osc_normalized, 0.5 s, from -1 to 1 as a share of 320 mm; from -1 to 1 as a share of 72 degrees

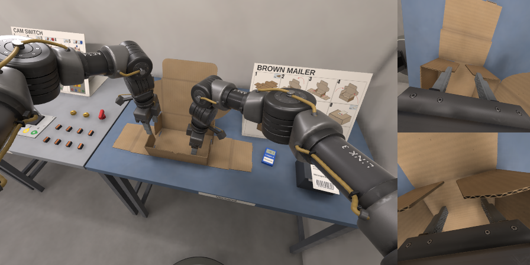R 583 27 836, 3 14 -99, -98 18 0, 78. L 622 200 915, 3 0 -100, 98 -18 3, 54. Base. Head 2 50. Camera 120 1 1466, 65 2 -76, 3 -100 0

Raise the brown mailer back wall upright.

[0.000, 0.000, 0.000, 0.000, 0.000, 0.000, -0.42, 0.001, -0.001, 0.188, -0.002, -0.002, 0.000, -0.88, 0.000, 0.000, -0.001, 0.000, 0.000]
